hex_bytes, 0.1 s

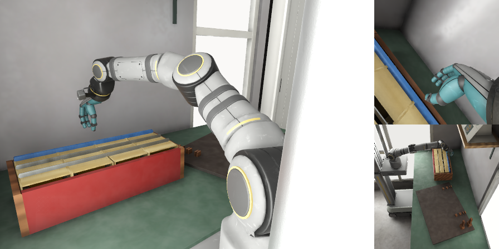R -308 251 764, -1 100 1, -74 -1 67, 30, tips 13 18 105, 20 60 106, 5 61 105. Base. Camera 428, 1 30 95, 100 -2 0

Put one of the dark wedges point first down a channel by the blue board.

7FE8248067EA8037C9A10800800800800800800800800800800800800
